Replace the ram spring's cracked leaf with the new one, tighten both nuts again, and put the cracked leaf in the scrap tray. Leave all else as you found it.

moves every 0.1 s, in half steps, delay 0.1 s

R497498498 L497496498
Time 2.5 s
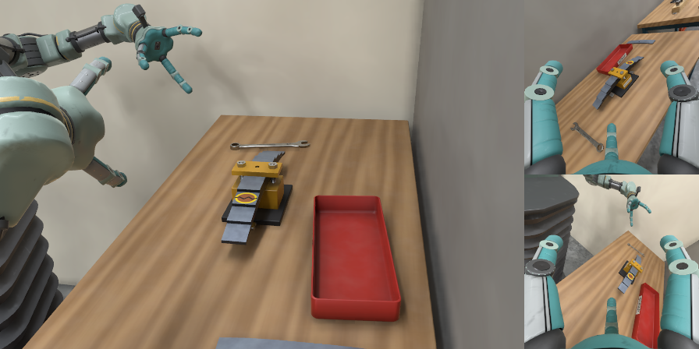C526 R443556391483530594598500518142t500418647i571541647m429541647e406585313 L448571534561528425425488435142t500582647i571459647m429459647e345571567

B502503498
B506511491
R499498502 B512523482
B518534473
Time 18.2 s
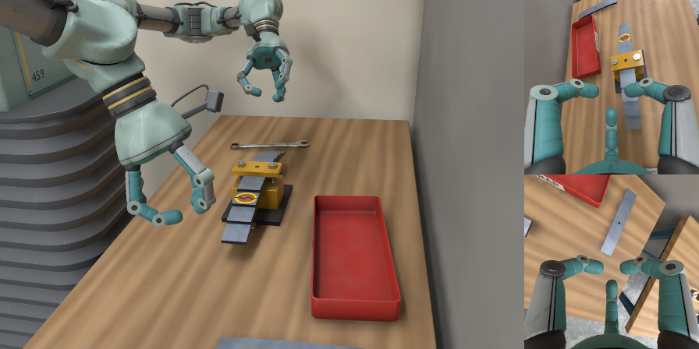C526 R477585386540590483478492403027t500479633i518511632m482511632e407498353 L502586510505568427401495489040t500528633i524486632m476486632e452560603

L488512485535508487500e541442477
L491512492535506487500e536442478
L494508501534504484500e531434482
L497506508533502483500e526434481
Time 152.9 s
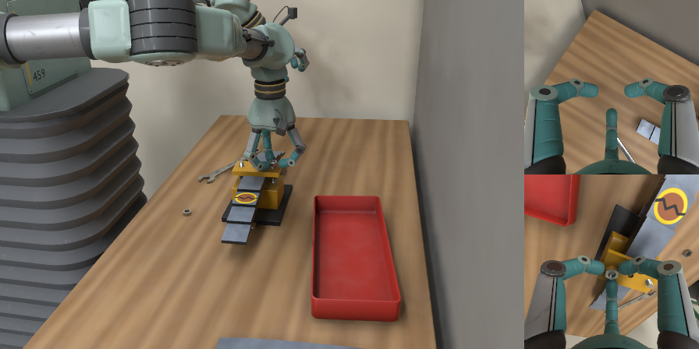C526 R502613480500600501408500539023t500480632i517510632m483510632e465533422 L517587561561578513562463431041t500528633i525486633m475486633e444536612

R496498499500562500500
hold
R498496499
Rt500505500i496498500m504497500
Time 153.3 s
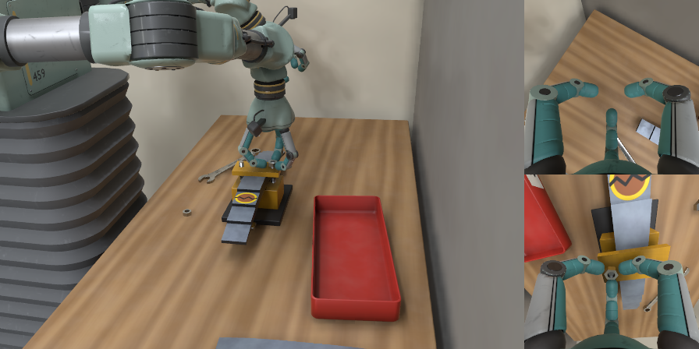C526 R501613480500600500435500576023t500480632i517510632m483510632e465535422 L518587561561578513562463431041t500528633i525486633m475486633e444536612

hold
Rt500505500i496498500
Rt500499500i499500500m501500500
Rt500501498i497498498m502499498
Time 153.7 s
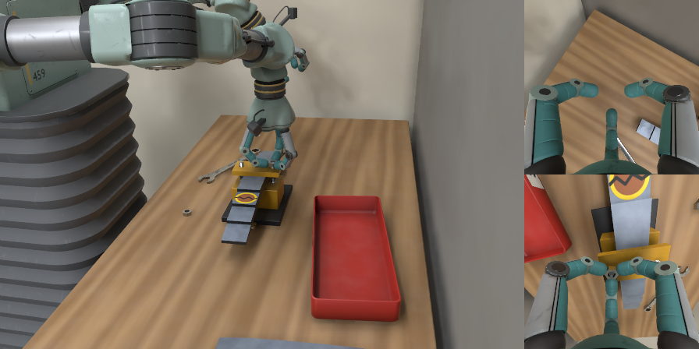C526 R502613480500600500435500576016t500484633i514508633m487508632e465535422 L518587561561578513562463431041t500528633i525486633m475486633e444536612

Ri497498497m503499498
R496498499500478500500t500503498i496497497m504498498
R497498498500438500500t500503499i496497497
R497496498500402500500m503498498
R498496499501382498500t500503499
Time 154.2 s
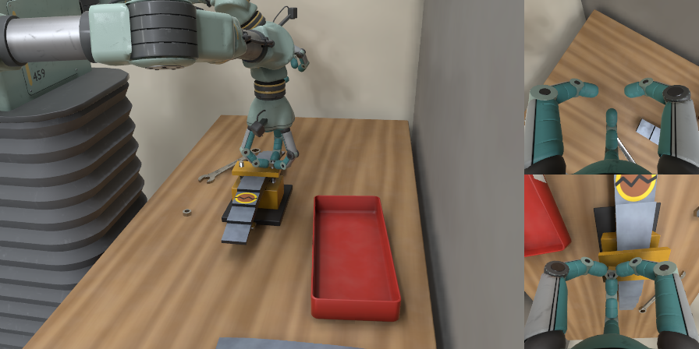C526 R501613480500600500426500567014t500484632i513508632m488507631e465534422 L518587561561578513562463431041t500528633i525486633m475486633e444536612

R498496499501378498500i496497498m504498498
R498496499501376498500t500504498i495497497m504498497
R498496499500378500500i494496496m505497497
R498496499500378500500
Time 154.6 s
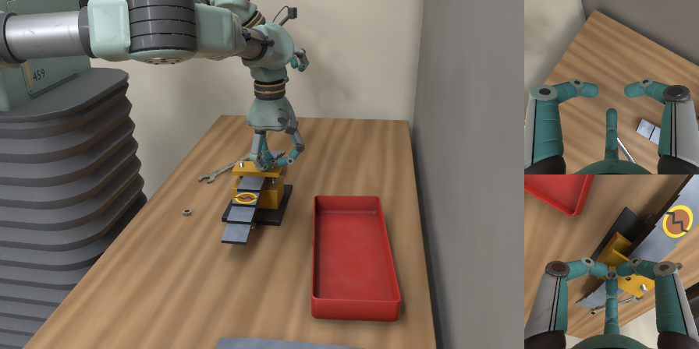C526 R501613480500600501400500500013t500485632i513508632m488507631e465532423 L517587561561578513562463431041t500528633i525486633m475486633e444536612

R498496499500378500500t500504498
R498496499500376500500
R498496499500376500500i494495496
R498496499500376500500
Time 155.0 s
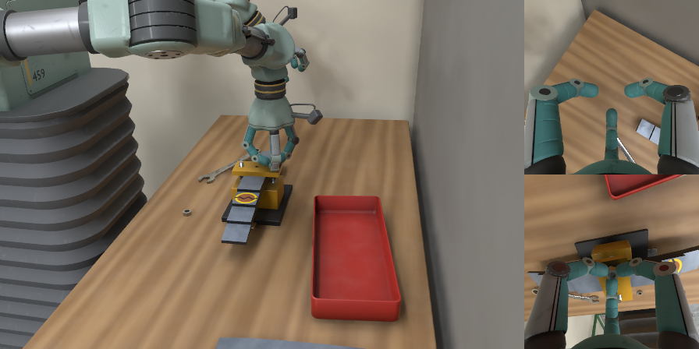C526 R501613480499600500427500432013t500486632i513508632m488507632e465531424 L517587561561578513562463431041t500528633i525486633m475486633e444536612

R498496499501378498500m506497496
R497496501501378498500
R497496501500378500500
R497496501500376500500
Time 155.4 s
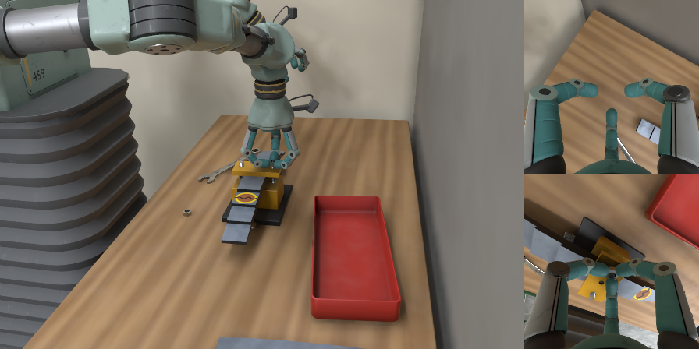C526 R501613480499600500493500400013t500486632i512508632m488507632e464529425 L517587561561578513562463431041t500528633i525486633m475486633e444536612

R497496501500376500500
R497496501500376500500
R497496501500376500500
R497496501500378500500
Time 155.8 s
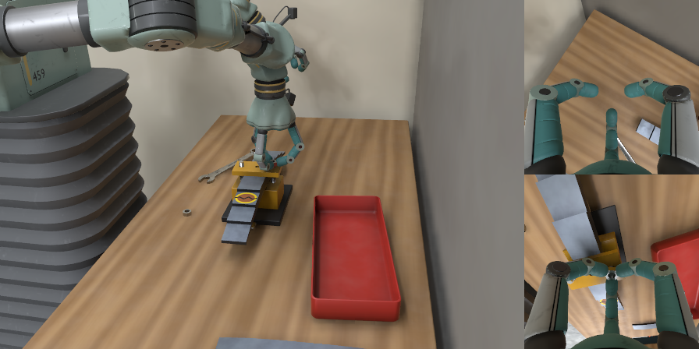C526 R501613479500600499563500423013t500486632i512508632m488507632e464528425 L518587561561578513562463431041t500528633i525486633m475486633e444536612

R497496501500378500500
R497496501500378500500
R497496501500398500500
R497498501500438500500
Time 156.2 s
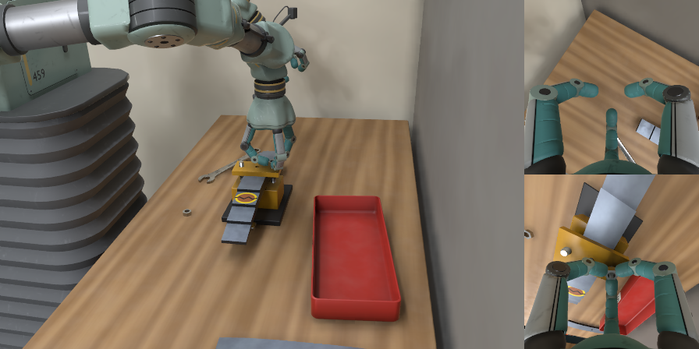C526 R502613479500600499599500487012t500485632i512507632m488507632e464527426 L518587561561578513562463431041t500528633i525486633m475486633e444536612

hold
hold
hold
R496494499i495497497
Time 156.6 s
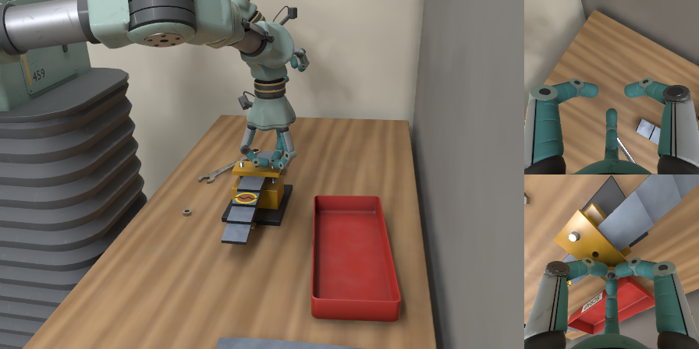C526 R502613480500600499599500514012t500485632i512507632m488507631e464527426 L517587561561578513562463431041t500528633i525486633m475486633e444536612

R496492499
R496488499
R496486499
R497482498t500502498i497498498m503498498
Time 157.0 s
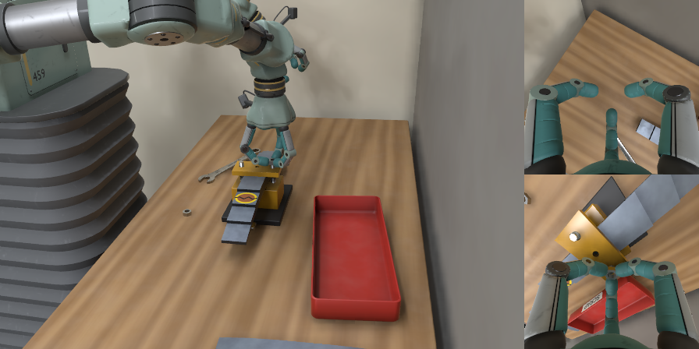C526 R502612480500600499599500514012t500485632i512507632m488507631e464526426 L518587561561578513562463431041t500528633i525486633m475486633e444536612

R497480498
R497476498i496498498
R497474498
R497480498
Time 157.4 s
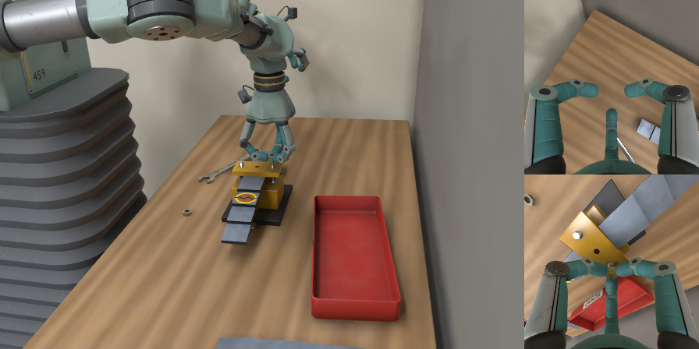C526 R502609480500600499599500514013t500485632i513507632m488507631e464524426 L517587561561578513562463431041t500528633i525486633m475486633e444536612

hold
hold
hold
R489492495500506500500
R476488489500512500500
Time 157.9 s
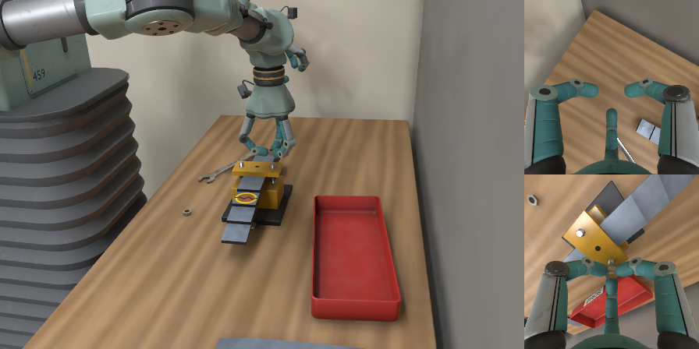C526 R501607480500600499599500514013t500485632i513508632m488507631e464523426 L518587561561578513562463431041t500528633i525486633m475486633e444536612

R455488480500526500500
R436492473501538498500
R414496463503552499500
R398498455502560501500
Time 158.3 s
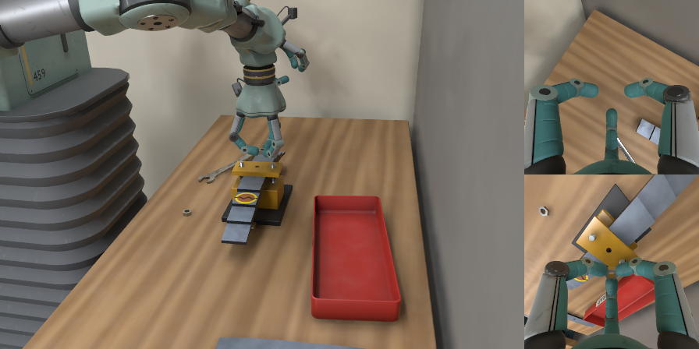C526 R495606477500600499600500500013t500485632i513508632m488507631e463520420 L518587561561578513562463431041t500528633i525486633m475486633e444536612

R390498449502568501500e484492425
R387498450500570500500e484496430
R384498451500570500500
R386498452500568500500
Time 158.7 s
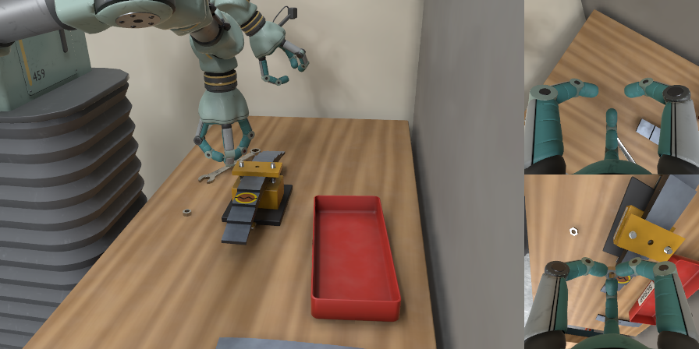C526 R477606469501600500593500462013t500485632i513508632m488507631e460517407 L517587561561578513562463431041t500528633i525486633m475486633e444536612

R395510456502564501500
R411524461502556501500
R433550471501542503500
R455572480499528502500
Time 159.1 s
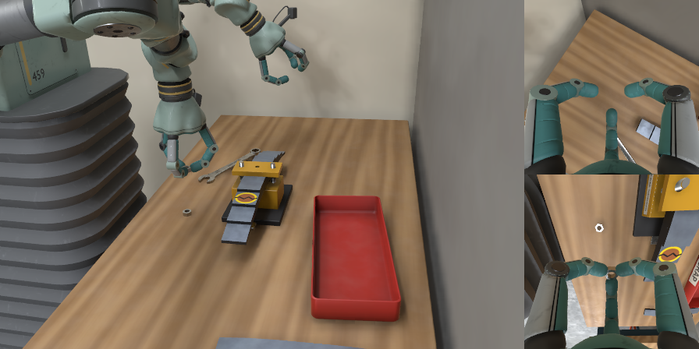C526 R459608461501600501571500430013t500485632i513508632m488507631e457519397 L517587561561578513562463431041t500528633i525486633m475486633e444536612

R475590491
R489596495
R497588498
R497574498
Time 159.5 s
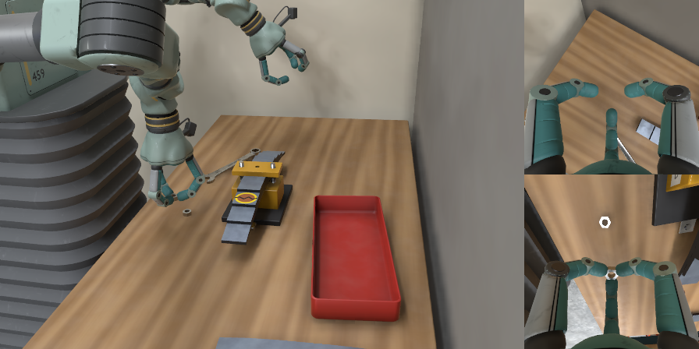C526 R453622459500600500562500421013t500485632i513508632m488507631e459531397 L518587561561578513562463431041t500528633i525486633m475486633e444536612

R498552499
R497534498
R498518499
hold
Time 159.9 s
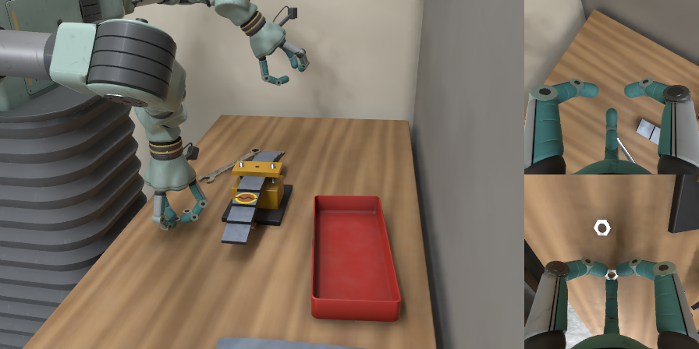C526 R453633459500600500562500422013t500485632i513508632m488507631e460540398 L517587561561578513562463431041t500528633i525486633m475486633e444536612

Rt500503499i495498497m503499499
hold
hold
R497498498
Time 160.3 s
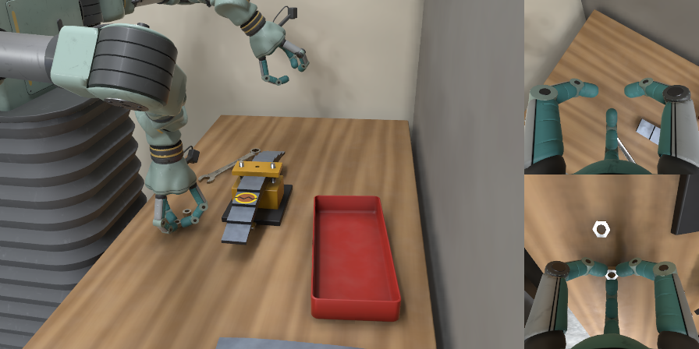C526 R453635459500600500562500422013t500485632i512508632m488507632e460541398 L518587561561578513562463431041t500528633i525486633m475486633e444536612

R497502498
R497506498
R498508499
R498508499
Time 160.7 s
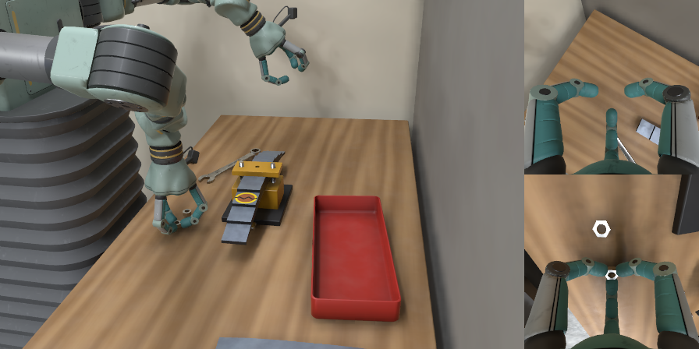C526 R453635459500600500562500422013t500485632i512508632m488507632e460541398 L517587561561578513562463431041t500528633i525486633m475486633e444536612

R498508499
R498508499
R498506499
R498498499i495497496m505497497
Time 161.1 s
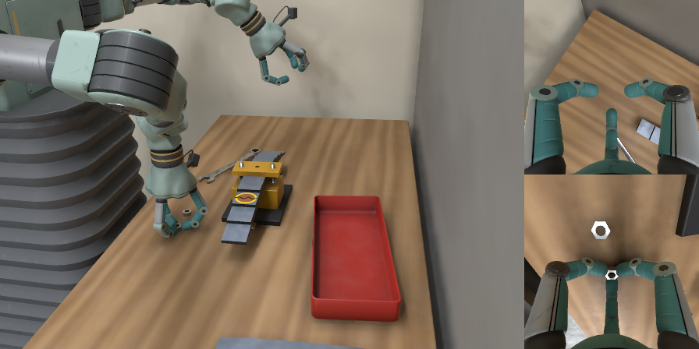C526 R453637459500600500562500422013t500485632i512508632m488507632e460542399 L517587561561578513562463431041t500528633i525486633m475486633e444536612

hold
hold
Ri495497497
hold
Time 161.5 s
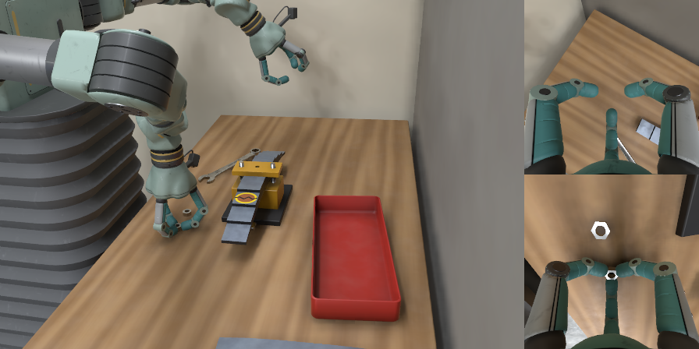C526 R453637459500600500562500422013t500485632i512508631m488507632e460542399 L518587561561578513562463431041t500528633i525486633m475486633e444536612

hold
Rt500502499i497498498m503499498
Rt500501500i499500500m501500500
Rt500499500i501501500m499501500
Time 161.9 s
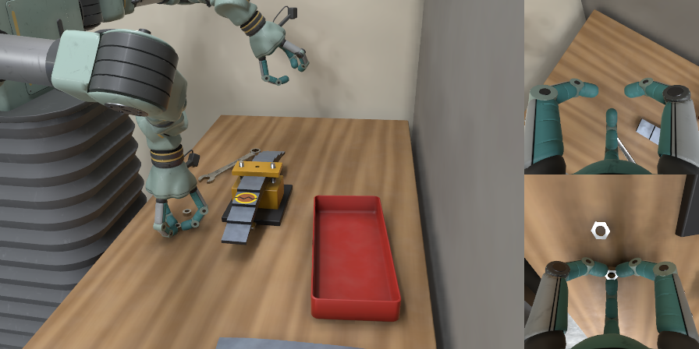C526 R453637459500600500562500422013t500485632i512508632m488507632e460542399 L517587561561578513562463431041t500528633i525486633m475486633e444536612

Rt500497500i502501500m498501500
Rt500496500i503502500m497502500
Rt500495500i503502500m496502500
hold
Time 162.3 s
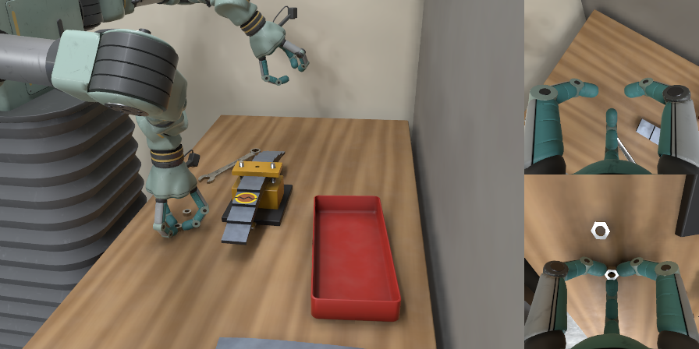C526 R453637459500600500562500422018t500483632i514509632m486508632e460542399 L517587561561578513562463431041t500528633i525486633m475486633e444536612

Rt500497500i502501500
hold
hold
Rt500501500
Rt500501500
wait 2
R497478498
R497456498
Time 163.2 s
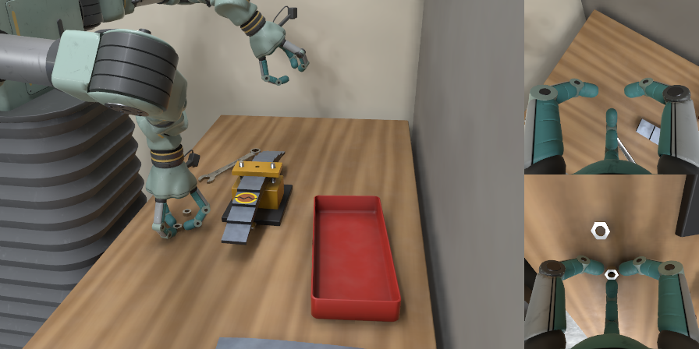C526 R453637459500600500562500422024t500480632i517511632m483510632e460542399 L517587561561578513562463431041t500528633i525486633m475486633e444536612

R498424499m499500500
R496404499500502500500t500499501i501500501
R498390499m499501501
R502386501500504500500
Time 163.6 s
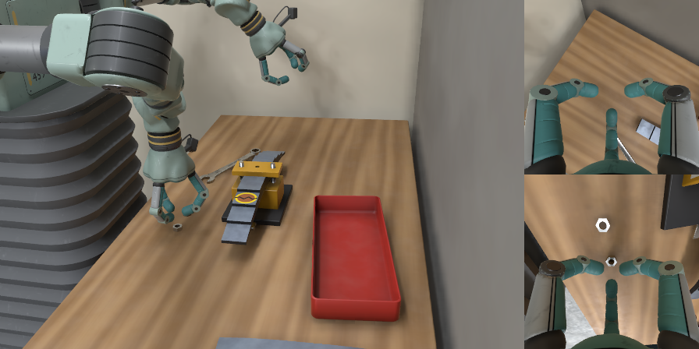C526 R453626459500600500562500422024t500479632i517511632m483510632e459534397 L518587561561578513562463431041t500528633i525486633m475486633e444536612

R514398507500512500500i501500500
R532416516502522501500m499500500
R558444528502538501500
R580468538503552499500
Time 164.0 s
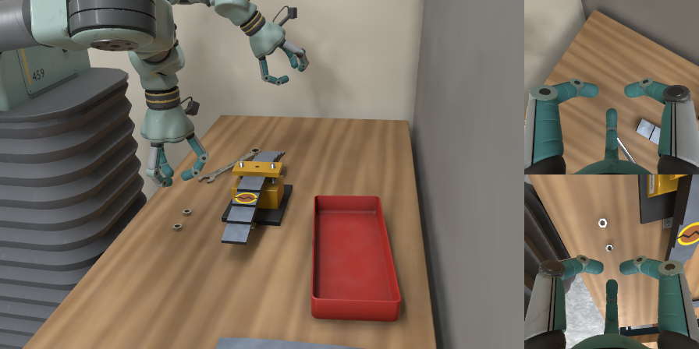C526 R456608460500600500557500418026t500479633i518511632m482511633e457521396 L517587561561578513562463431041t500528633i525486633m475486633e444536612

R595486545503562499500
R601494549503566499500
R606496550503568499500
R603492551503566499500
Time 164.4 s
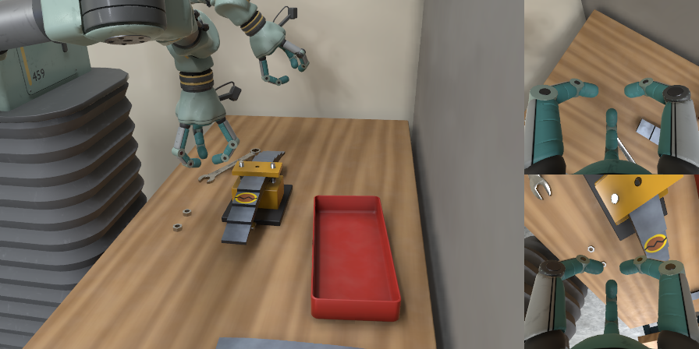C526 R472604468500600502525501403027t500479633i518511632m481511632e459521402 L518587561561578513562463431041t500528633i525486633m475486633e444536612

R588484541503558499500
R569472533503548499500
R546470521503532499500
R527476513501520498500
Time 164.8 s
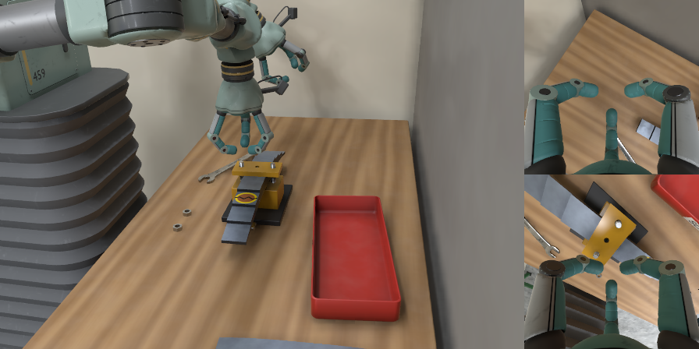C526 R489602476500600503488503401027t500479633i518511632m481511632e462524411 L518587561561578513562463431041t500528633i525486633m475486633e444536612

R513486506501510498500
R503492502
hold
hold
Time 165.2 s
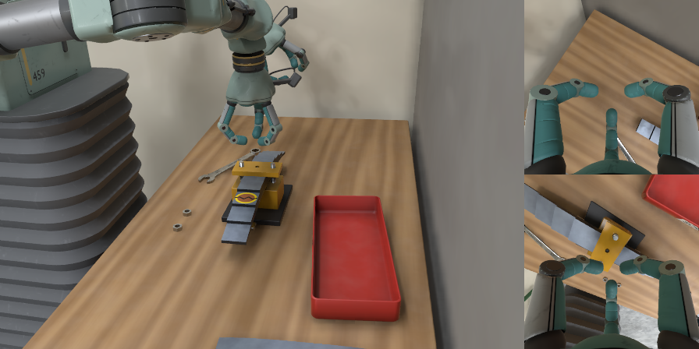C526 R493599478501600503479503402027t500479633i518511632m481511632e463523414 L517587561561578513562463431041t500528633i525486633m475486633e444536612

hold
Rt500493506i507504506m494504506
Rt500479513i523513515m478513515
Rt500454515i538522515m463522515
Rt500451509i544525508m456525508
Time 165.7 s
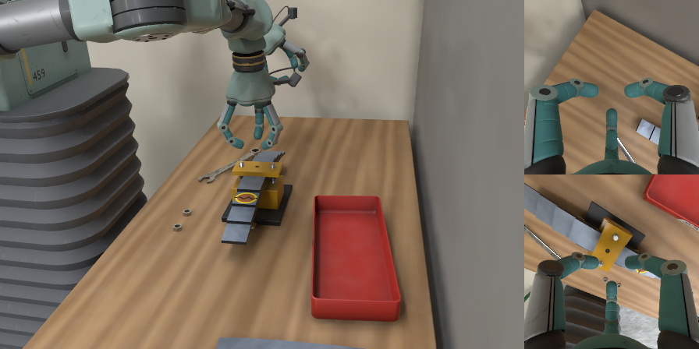C526 R493599478501600503479504402056t500465643i531518643m469518643e463523414 L518587561561578513562463431041t500528633i525486633m475486633e444536612

Rt500466501i530517501m470517501
Rt500481497i518510497m482510497
Rm493504498
hold
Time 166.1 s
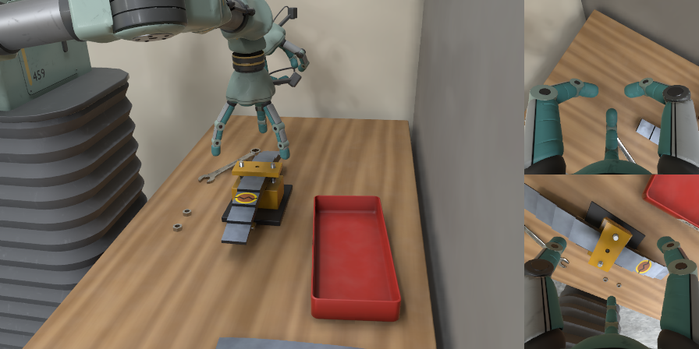C526 R493599478501600503479504402142t500421647i569540647m432539647e463523414 L518587561561578513562463431041t500528633i525486633m475486633e444536612

hold
R497502498t500505500i496498500m503498500
R497506498500498500500t500514500i489494500m510494500
R497512498t500512500m510494500
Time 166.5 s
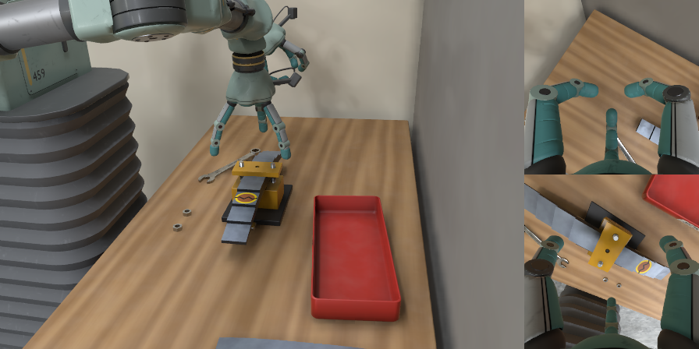C526 R493599478501600503479504402142t500421647i568539647m431539647e463523414 L517587561561578513562463431041t500528633i525486633m475486633e444536612

R498514499500498500500t500509499i491495499m509495499
R497516498500498500500t500506500i491494500m509495500
R497516498t500505500i490494500m510495500
R497518498500498500500t500505500i489494500m510494500
